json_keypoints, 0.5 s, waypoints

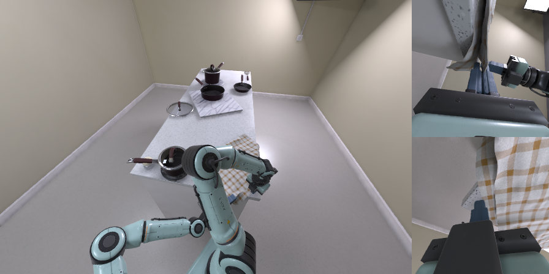R 37 -468 927, -2 -10 -99, 98 -19 0, 0. L 98 -363 920, -21 -97 -14, -3 -14 99, 5. Camera 10 -61 1623, 48 -54 -69, -75 -67 0
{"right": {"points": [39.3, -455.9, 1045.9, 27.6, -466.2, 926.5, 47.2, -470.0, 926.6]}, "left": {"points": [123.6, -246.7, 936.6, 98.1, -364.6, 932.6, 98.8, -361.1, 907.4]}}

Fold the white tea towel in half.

{"right": {"points": [40.2, -456.1, 1031.4, 28.4, -466.4, 912.0, 48.1, -470.2, 912.0]}, "left": {"points": [123.6, -246.8, 936.6, 98.2, -364.3, 929.9, 98.8, -361.6, 910.0]}}
